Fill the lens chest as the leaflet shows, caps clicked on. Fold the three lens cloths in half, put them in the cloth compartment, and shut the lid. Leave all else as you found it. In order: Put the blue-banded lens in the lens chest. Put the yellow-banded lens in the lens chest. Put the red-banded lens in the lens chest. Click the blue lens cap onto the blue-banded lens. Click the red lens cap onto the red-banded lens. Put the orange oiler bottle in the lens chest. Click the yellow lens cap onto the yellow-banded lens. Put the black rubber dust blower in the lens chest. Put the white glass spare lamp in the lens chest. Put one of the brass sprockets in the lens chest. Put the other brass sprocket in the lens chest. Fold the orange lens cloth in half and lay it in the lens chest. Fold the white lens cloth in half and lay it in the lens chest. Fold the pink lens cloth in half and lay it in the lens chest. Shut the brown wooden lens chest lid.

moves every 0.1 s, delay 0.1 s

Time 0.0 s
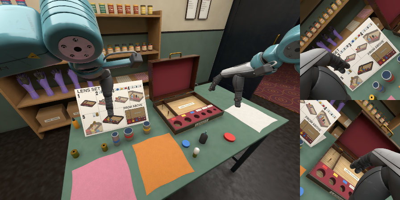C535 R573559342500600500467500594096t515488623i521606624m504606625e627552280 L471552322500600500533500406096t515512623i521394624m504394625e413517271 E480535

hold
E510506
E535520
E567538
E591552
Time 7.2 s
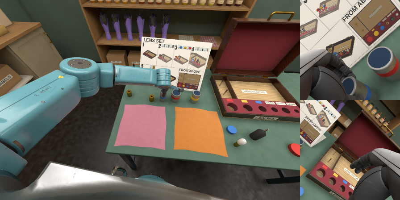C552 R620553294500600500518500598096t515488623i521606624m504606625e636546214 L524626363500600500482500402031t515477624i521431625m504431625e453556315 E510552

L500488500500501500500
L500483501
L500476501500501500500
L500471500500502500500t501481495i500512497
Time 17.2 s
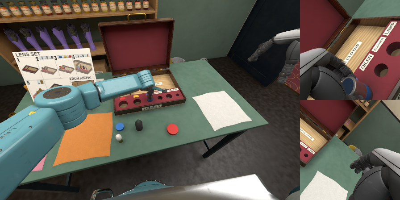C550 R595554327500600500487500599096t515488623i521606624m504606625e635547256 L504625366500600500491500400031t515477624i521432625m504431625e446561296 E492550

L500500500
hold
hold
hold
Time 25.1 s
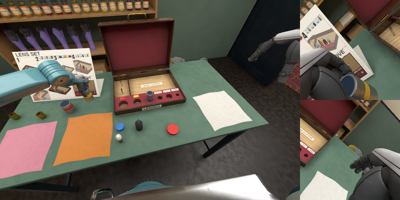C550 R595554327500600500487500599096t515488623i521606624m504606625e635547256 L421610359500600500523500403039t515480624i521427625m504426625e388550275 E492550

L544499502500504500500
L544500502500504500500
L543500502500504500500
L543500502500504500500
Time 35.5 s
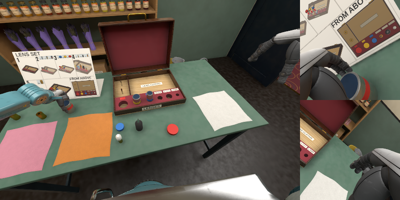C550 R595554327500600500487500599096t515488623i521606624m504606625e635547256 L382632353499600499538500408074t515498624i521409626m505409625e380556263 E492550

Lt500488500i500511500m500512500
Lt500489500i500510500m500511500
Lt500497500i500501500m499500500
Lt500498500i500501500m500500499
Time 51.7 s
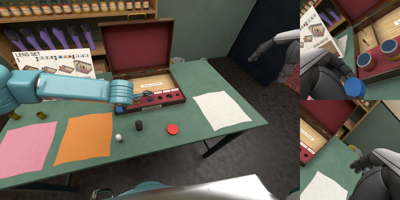C550 R595554327500600500487500599096t515488623i521606624m504606625e635547256 L471610332499600499557500418037t515479624i521428625m504427625e417543294 E492550

L529500530501515499500t502476494i500516496m501509498e520506506
L529500530501515499500t502473492i499518495m500510497e519507505
L529501530500516500500m500510497e522505505
L529500530500516500500
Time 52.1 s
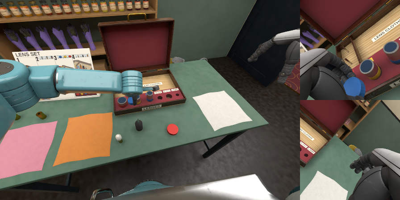C550 R595554327500600500487500599096t515488623i521606624m504606625e635547256 L483610344499600499537500407036t515478624i522428625m504427625e425544297 E492550

L530501530501516499500
L529501530501516499500
L527501528500515499500
L525502525500514500500e526512500
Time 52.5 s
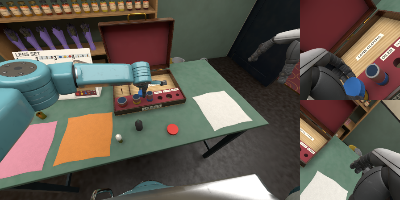C550 R595554327500600500487500599096t515488623i521606624m504606625e635546256 L497610358499600499512499401036t515478624i521428625m504427625e439545299 E492550

L519506519501511500500e520519498
L511512512501506499500e513521497
L504513505e506519497
L502511501t501481495i499513497m501508498e503514497
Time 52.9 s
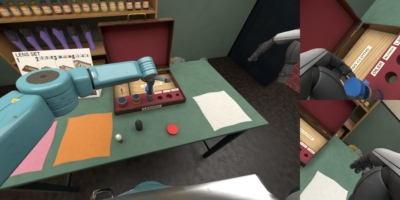C550 R595554327500600500487500599096t515488623i521606624m504606625e635547256 L504612365499600499499499400036t515478624i521428625m504427625e445551298 E492550

L500507500t501482496i499512497e500508498
L500503500e500504499
Lm500507498
hold
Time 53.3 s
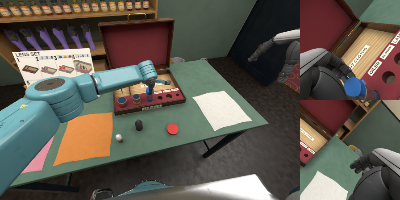C550 R595554327500600500487500599096t515488623i521606624m504606625e635547256 L504615365500600500499500400037t515479624i521428625m504427625e446555297 E492550

hold
L500501500t502478495i500513497m501508498
L500503500
L500504500
L500505500t502478494
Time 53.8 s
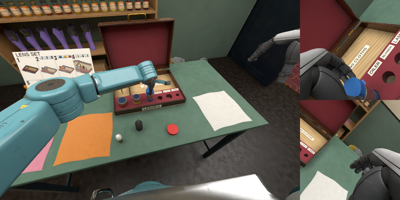C550 R595554327500600500487500599096t515488623i521606624m504606625e635547256 L504616365500600500499500400036t515479624i522429625m504427625e446555297 E492550

L500505500
L500504500
L500503500
L500504500
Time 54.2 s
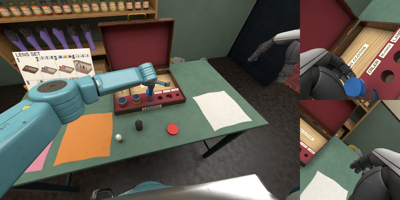C550 R595554327500600500487500599096t515488623i521606624m504606625e635547256 L504618365500600500499500400036t515479624i522429625m504427625e446556297 E492550

L500504500
L500503500
L500503500
L500503500
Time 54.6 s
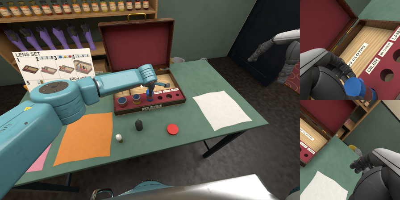C550 R595554327500600500487500599096t515488623i521606624m504606625e635547256 L504619366500600500499500400036t515479624i522429625m504427625e447557296 E492550

hold
L501502500
L500503500
L500503500
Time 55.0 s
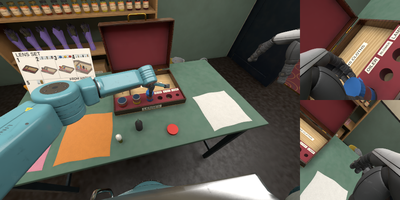C550 R595554327500600500487500599096t515488623i521606624m504606625e635547256 L504620365500600500499500400036t515479624i522429625m504427625e447558296 E492550

L500502500
L500502500
L500503500
hold
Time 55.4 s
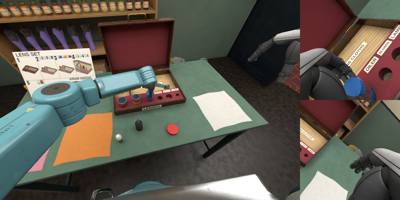C550 R595554327500600500487500599096t515488623i521606624m504606625e635547256 L504621366500600500499500400036t515479624i522429625m504427625e447558296 E492550

L500504500t503475493i498516496m500509497
L500505500t504472492i498517495m500511497
L499506499t504469491i498519495
L499506499i499519495
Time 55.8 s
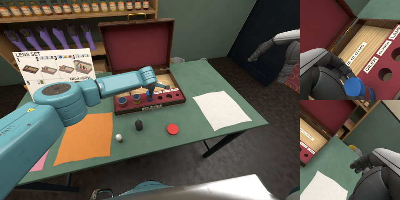C550 R595554327500600500487500599096t515488623i521606624m504606625e635547256 L504621366500600500499500400036t515479624i521429625m504427625e447558296 E492550

L499507500m501511497
L499508500
hold
hold
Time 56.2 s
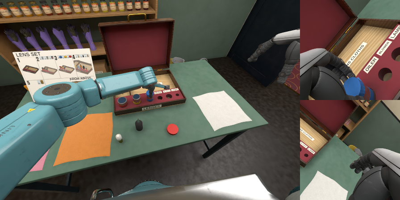C550 R595554327500600500487500599096t515488623i521606624m504606625e635547256 L504621366500600500499500400035t515478624i521429625m504427625e447558297 E492550

L499508499
L499509499
hold
L499510499
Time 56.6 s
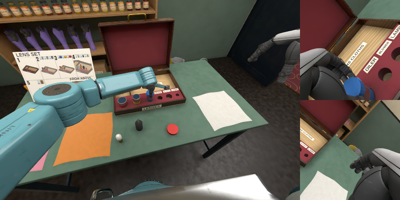C550 R595554327500600500487500599096t515488623i521606624m504606625e635547256 L504622366500600500499500400035t515478624i521429625m504428625e447558296 E492550

hold
L499511500
hold
L499512499
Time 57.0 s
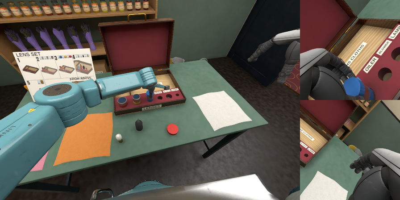C550 R595554327500600500487500599096t515488623i521606624m504606625e635547257 L504622366500600501499501400035t516479624i521430625m504428624e448559297 E492550

hold
L499513499
L499514499
hold
L498514499
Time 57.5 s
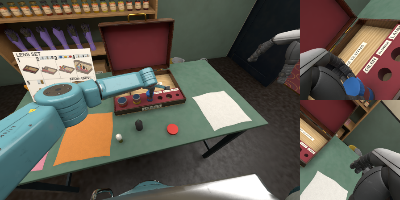C550 R595554327500600500487500599096t515488623i521606624m504606625e635547257 L505622366500600501499501400035t516479624i521430625m504428624e448559297 E492550

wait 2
L498511499
L498509499
L499507499
L499505499
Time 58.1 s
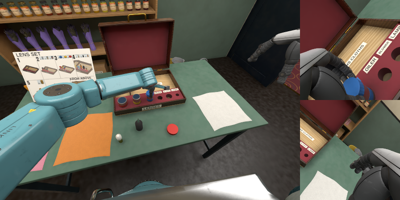C550 R595554327500600500487500599096t515488623i521606624m504606625e635547256 L504622366500600501499501400035t517479625i521430625m504428624e448559296 E492550

L499503499
L499501499
L499501499
L499500499
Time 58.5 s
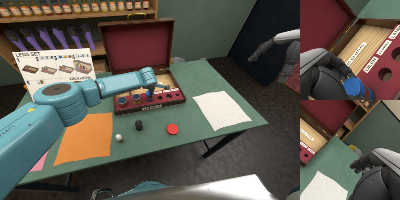C550 R595554327500600500487500599096t515488623i521606624m504606625e635547256 L504622366500600500499500400035t517478625i521430625m504428624e447558296 E492550

hold
Lt501473492i499517496m500509498
Lt500479494i500513496m500507498
hold
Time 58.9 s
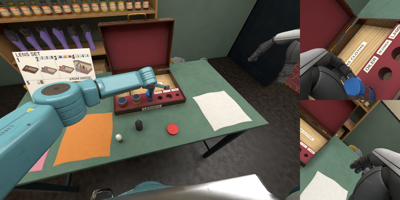C550 R595554327500600500487500599096t515488623i521606624m504606625e635547256 L504622365500600500499500400035t517478625i521430625m504427625e447558296 E492550

hold
Lt501478494i499513497
L500500500
L500499500
L500497500
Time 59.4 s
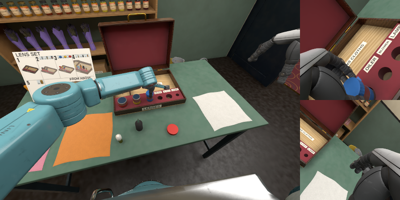C550 R595554327500600500487500599096t515488623i521606624m504606625e635547256 L504622365500600500499500400035t516479624i522430625m503427625e447558296 E492550

L500496500
L500496500
hold
hold
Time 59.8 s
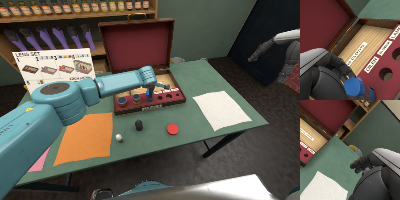C550 R595554327500600500487500599096t515488623i521606624m504606625e635547256 L504621365500600500499500400035t516478624i522430625m503427625e447558296 E492550

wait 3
L500500500
L500501500
L500502500
L500503500t501484497i499510498m501506499
Lt500494499i500503499m500502499
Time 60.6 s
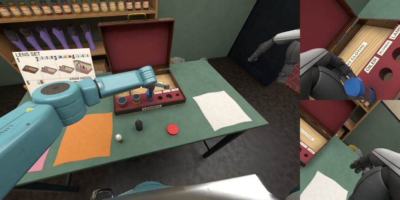C550 R595554327500600500487500599096t515488623i521606624m504606625e635547256 L504621366500600500499500400036t516479624i522429625m504427625e447558296 E492550

Lt500501500i500499500m500499500
Lt500501500i500499500
Lt500501500i500498500m500498500
Lt500501500i500498500m500498500
Lt500506500i500494500m500494500
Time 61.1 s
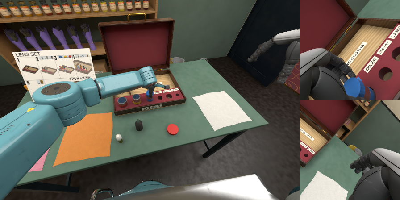C550 R595554327500600500487500599096t515488623i521606624m504606625e635547256 L504621366500600500499500400041t516481625i522427625m503425625e447558296 E492550

Lt500509499i500492500m500492500
L500500500t499506499m500494500
Lt499503500i499496500m501498500
hold
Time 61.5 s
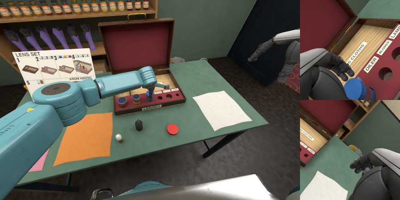C550 R595554327500600500487500599096t515488623i521606624m504606625e635547256 L504621366500600500499500400056t515489624i522419625m504418625e447558296 E492550

hold
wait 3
Re498507505
Re496512509
Re495514511 L500500500
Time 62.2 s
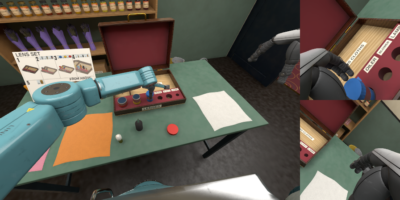C550 R595554327500600500487500599096t515488623i521606624m504606625e634548257 L504621366500600500499500400056t515489625i521418625m504418625e447558296 E492550

Re495514510
R499501500t500505501i500495501m500495500e495512509 L500499500
R497502500500501500500t500510501i500490501m500489500e498504503 L500495500
R494505499500502500500t500511501i500488501m500488500e502497496 L500490500
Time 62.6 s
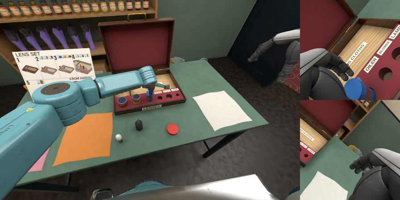C550 R595554327500600500487500599096t515491624i521602625m504603625e632553261 L504621366500600500499500400056t515489625i521418625m504418625e447558296 E492550

R491508499500504500500t500506500i500495500m500495500e504492493 L500483500
R486512499500505500500t500505500i500496500m500495500e503490495 L499477499
R481516499500507500500t500506501i500497500m500498500e503489496 L496471498
R476519498500508500500t500502500i500499500 L491469495
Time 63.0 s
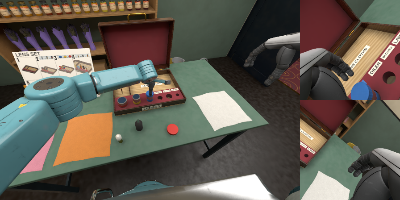C550 R590558327500600500493500600078t515501624i521593626m504594625e633551259 L504613365500600500499500400056t515489625i521418625m504418625e445554297 E492550

R474521497500509500500t500504500i500498500m500499500e502487502 L485470490
R473523497500509501500t500512500i500493501m500496500e494505516 L477475486500499501500
R472524498500510501500t500501500i500499500m500499500 L470480483500498501500
R472524499500510500500t500496500i500502500 L466485480
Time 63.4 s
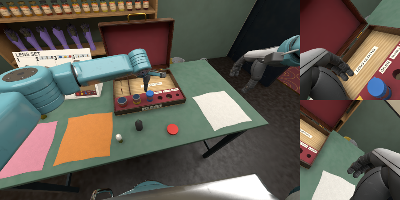C550 R578568326500600500509500600064t515510625i521588626m504591625e632550264 L495600360499600501500501400056t515489625i521418625m504418625e431547298 E492550

R472523498500509500500i500504499m500501500e481521530 L463486478499498500500
R472523497500509500500e480516528 L461487476
R473523497500510500500e477520528 L461487477500498500500
R472523498500510500500e473523529 L462488477
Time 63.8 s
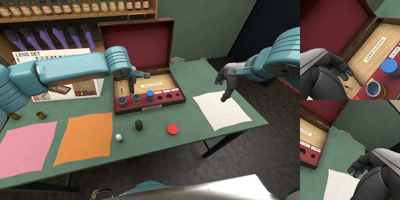C550 R568577325500600500521500598073t515503625i521591625m504591625e626557274 L481595351500600500502500400056t515489625i521418625m504418625e417544295 E492550

R472523498500509500500e476514526 L462488477499498500500
R472523498500509500500e481496525 L462487477499498500500
R473524497500510500500e483485526 L461487477
R474525497500510500500e482483527 L461488477499498500500
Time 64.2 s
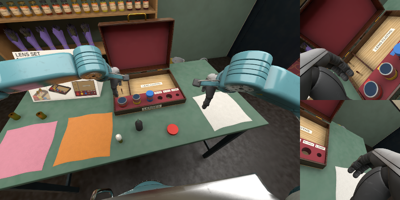C550 R556587324500600500535500594074t515503625i521591625m504591625e616562285 L464590342500600501505501400056t515489625i521418625m504418625e401542287 E492550

R476526497499510500500e479487525 L462488477
R478527497499508500500e478494521 L462487477499498500500
R480529496500506500500e479503516 L462487477
R482531495500504500500 L462488477500498501500
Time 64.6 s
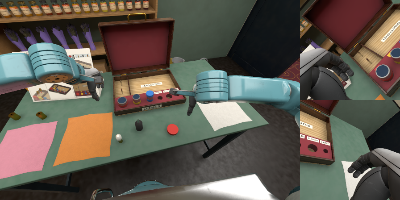C550 R545599323500600500547500588074t515503625i521591625m504591625e606558297 L446584331500600500507500400056t515489625i521418625m504418625e383538271 E492550

R484531495500503500500 L462487477
R485532495500502501500e485511506 L462487477499498500500
R486533495500502501500e485503508 L462488477499498500500
R487532495500502500500e483499510 L464488478
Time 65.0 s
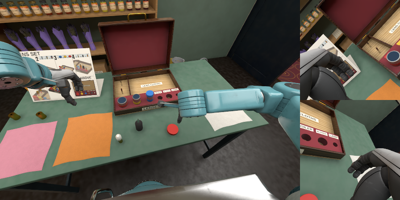C550 R539611321500600500550500586074t515503625i521591625m504591625e600562300 L432579322500600500510500400056t515489625i521418625m504418625e375537258 E492550

R488530496500502500500e482498510 L466488479500499500500
R490526496500502500500e483497509 L470490482500498500500
R492521497500502500500e485497508 L475492486
R494515498e488497506 L482494489
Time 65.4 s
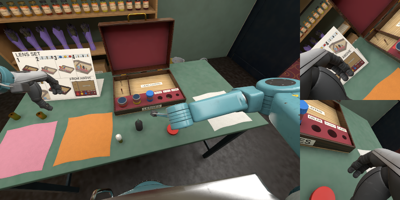C550 R535623320500600501553499585074t515503625i521591625m504591625e593562304 L418575314500600501512501401056t515489625i521418625m504418625e369536241 E492550

R496510499e492497505 L488496493
R497506499499501501500e495497503 L494498497
L498499499
R500500500500500500500
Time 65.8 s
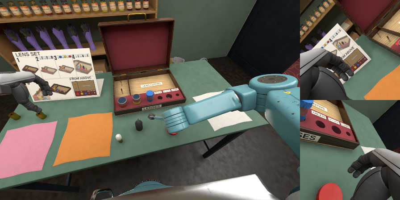C550 R533627319500600500554500584074t515503625i521591625m504591625e589561306 L414573312500600500512500401056t515489625i521418625m504418625e367536234 E492550

hold
hold
R500501500i500498500m500498500
R500504500t500501500i500497500m500499500e498497502
R500508500t500509500i500493501m500497500e496496503
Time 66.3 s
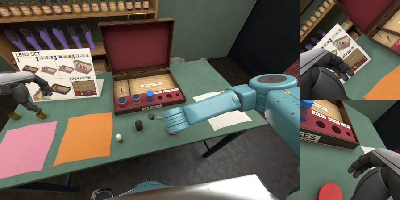C550 R533627319500600500554500584073t515503625i521591625m504591625e589560306 L414573312500600500512500401056t515489625i521418625m504418625e367536234 E492550

R500510501t500499500i500498500m500499500e495497503
R500514500t500506500i500496500m500496500e494498503
R500518500t500497500i500503500m500501500e492498503
R500520500i500503500m500501500e492502502
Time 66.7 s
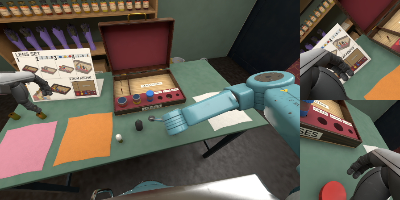C550 R533632319500600500554500584065t515507625i521586625m504588625e586559308 L414573312500600500512500401056t515489625i521418625m504418625e367536234 E492550

R500520500
R500517500
R500513500
R500509500
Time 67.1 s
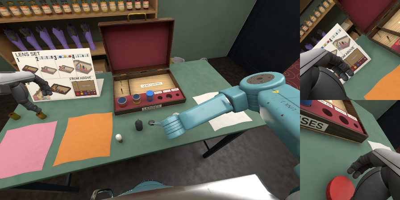C550 R533639319500600500554500584070t515505625i521589625m504589625e584561307 L414573312500600500512500401056t515489625i521418625m504418625e367536234 E492550

R500506500
hold
hold
hold
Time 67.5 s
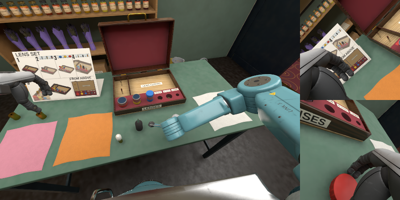C550 R533642319500600500554500584070t515505625i521589625m504589625e584562307 L414573312500600500512500401056t515489625i521418625m504418625e367536234 E492550

Rt500503500i500495500m500494500
Rt500509500i500489500m500489500
Rt500509500i500488500m500488500
Rt500509500i500488500m500488500
Rt500502500i500498500m500499500
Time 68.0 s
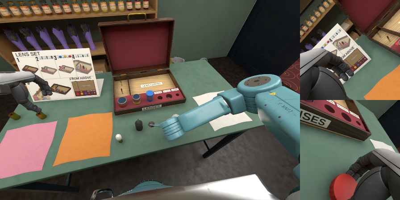C550 R533642319500600500554500584055t515510625i521580626m504580626e584562307 L414573312500600500512500401056t515489625i521418625m504418625e367536234 E492550

Rt501514499i500493499m500498499
Rt502526496i499487498m500495498
Rt502529495i499483497m500492498
Rt502530494i499480496m500488497
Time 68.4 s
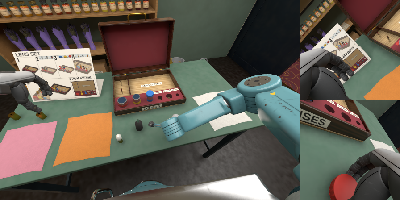C550 R533642319500600500554500584053t516512625i521579626m504580625e584562307 L414573312500600500512500401056t515489625i521418625m504418625e367536234 E492550

Ri499479496m501487497
Rt501530494
hold
hold
